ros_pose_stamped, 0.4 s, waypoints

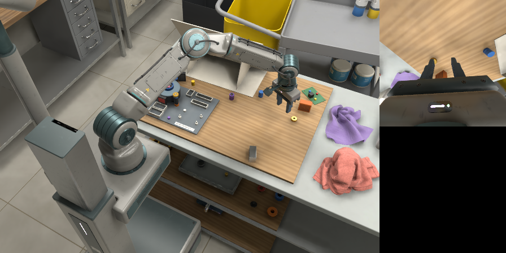R 578 -424 92, 11 -6 -99, 47 88 0, 42. Base. Camera -474 -606 1180, 55 33 -77, 48 -88 -3
pose: {position: {x: 0.5780, y: -0.4243, z: 0.0918}, orientation: {x: 0.242, y: 0.968, z: -0.014, w: 0.061}}
gripper: {position: 0.0422}
base: {forward: 0.0000, left: 0.0000, turn_left: 0.000}

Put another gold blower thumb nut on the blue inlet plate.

pose: {position: {x: 0.5939, y: -0.4731, z: 0.0600}, orientation: {x: 0.242, y: 0.968, z: -0.018, w: 0.071}}
base: {forward: -0.0001, left: 0.0000, turn_left: 0.000}
